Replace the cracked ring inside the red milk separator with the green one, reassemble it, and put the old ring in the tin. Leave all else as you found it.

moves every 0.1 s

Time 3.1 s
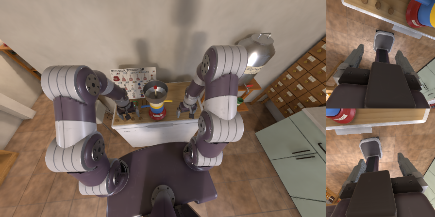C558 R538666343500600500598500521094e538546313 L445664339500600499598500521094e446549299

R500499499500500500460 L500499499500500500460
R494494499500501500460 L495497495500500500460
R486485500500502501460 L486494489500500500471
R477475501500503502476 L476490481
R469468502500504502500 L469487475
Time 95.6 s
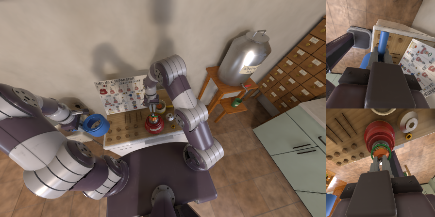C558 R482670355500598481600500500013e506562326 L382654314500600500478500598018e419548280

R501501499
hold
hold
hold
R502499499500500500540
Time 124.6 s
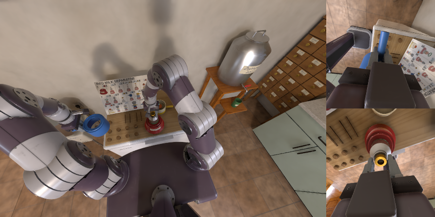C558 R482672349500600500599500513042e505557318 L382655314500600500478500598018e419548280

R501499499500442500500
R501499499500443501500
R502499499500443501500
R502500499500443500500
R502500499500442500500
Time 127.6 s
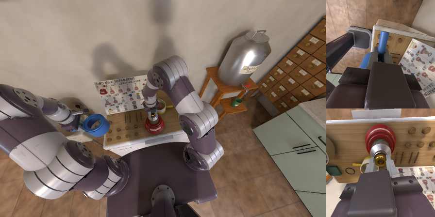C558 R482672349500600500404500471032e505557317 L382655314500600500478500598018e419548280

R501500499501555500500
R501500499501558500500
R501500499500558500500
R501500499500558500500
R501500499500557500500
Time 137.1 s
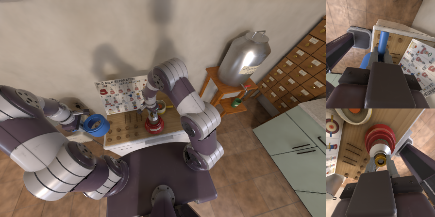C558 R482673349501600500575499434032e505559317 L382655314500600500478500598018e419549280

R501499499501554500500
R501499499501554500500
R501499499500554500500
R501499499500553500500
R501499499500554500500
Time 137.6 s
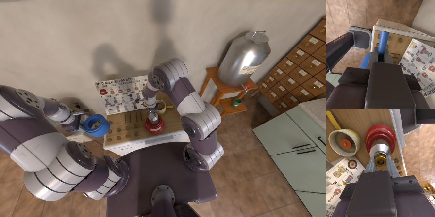C558 R482673349500600500488500401032e505559317 L382655314500600500478500598018e419549280

R501499499500555500500
R501499499500551500500
R501499499500532500500
R501499499500512500500
hold
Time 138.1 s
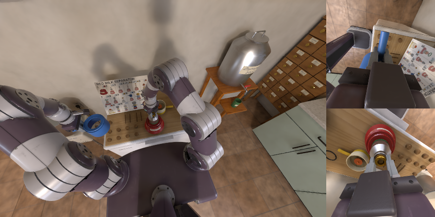C558 R482673349500600500435500424032e505559317 L382655314500600500478500598018e419549280

hold
R501499499500500500510
hold
hold
hold
R502500499500496500500
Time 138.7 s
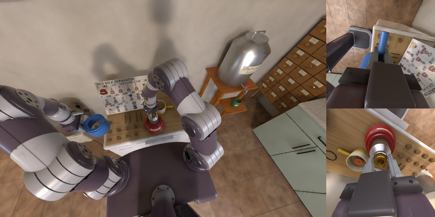C558 R482673349500600500435500424042e505559317 L382655314500600500478500598018e419549280

R502499499500477500500
R502499499500455501500
R501499499500445501500
R501500499500443500500
R501499499500443500500
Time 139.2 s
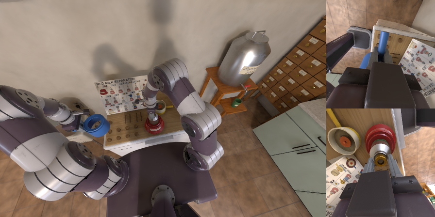C558 R482673349500600500512500401042e505559317 L382655314500600500478500598018e419549280

R502499499499442500500
R502499500499442501500
R501500500500443501500
R501499499500442501500
R501499498500442500500
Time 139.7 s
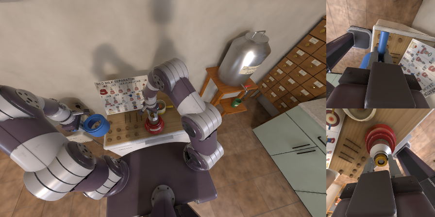C558 R482673349500600500592500462042e505559317 L382655314500600500478500598018e419549280

R502499499500443500500
R502500499500443500500
R501499499500443501500
R501499499500442501500
R501499500500441500500
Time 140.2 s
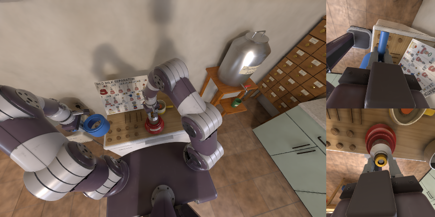C558 R482673349500600500580500560042e506559317 L382655314500600500478500598018e419549280

R502499500500442500500
R501499499500442500500
R501499499500442500500
R501500499500442500500
R502500499500443500500
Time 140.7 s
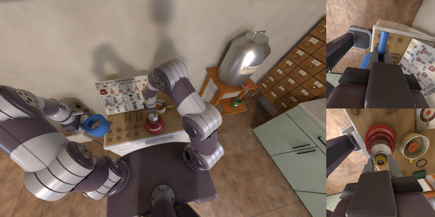C558 R482673349500600500488500599042e505559317 L382655314500600500478500598018e419549280

R502499499500443500500
R501499499500442501500
R501499499500442501500
R502499499500442500500
R502499499500443500500
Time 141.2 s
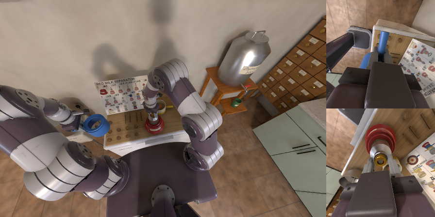C558 R482673349500600500408500540042e505559317 L382655314500600500478500598018e419549280

R501499499500443501500
R501499499500443501500
R501499499500446500500
R501500499500465500500
hold
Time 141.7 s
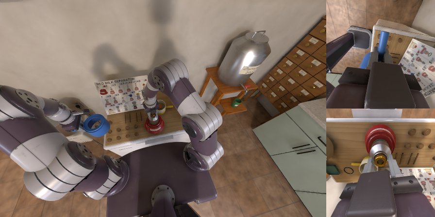C558 R482673349500600500409500459042e505559317 L382655314500600500478500598018e419549280

hold
R502499500500500500500
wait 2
R501499499
hold
R501499499500500501460
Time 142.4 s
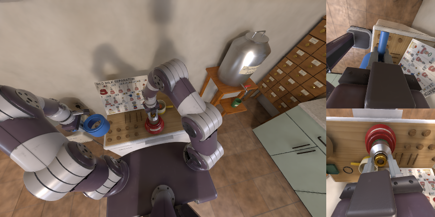C558 R482673349500600500409500459042e505559317 L382655314500600500478500598018e419549280

R501499499500500501460
R501499499500500500467
hold
R501499499500513500500
R502499499500535500500
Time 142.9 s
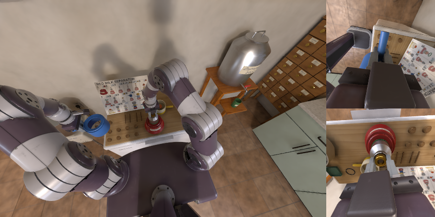C558 R482673349500600500404500471033e505559317 L382655314500600500478500598018e419549280

R502499499500551500500
R501499499500557500500
R501499499500557499500
R501499499500557499500
R501499499500558499500
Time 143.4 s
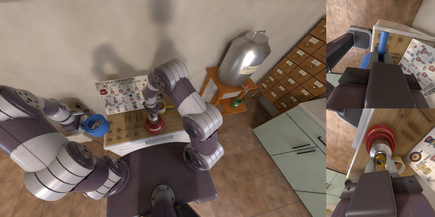C558 R482673349500600500419500558033e505559317 L382655314500600500478500598018e419549280

R501499499500558500500
R501499499500557500500
R501499499500558500500
R501499499500558500500
R501499499500558500500
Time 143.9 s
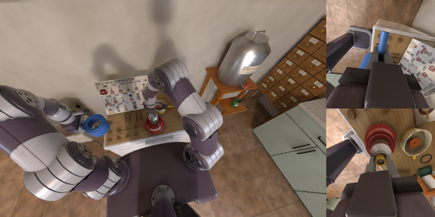C558 R482673349500600501520499598033e506559317 L382655314500600500478500598018e419549280

R501499499500557500500
R501499499499558500500
R501499499499557500500
R501499499500558500500
R501499499500558500500
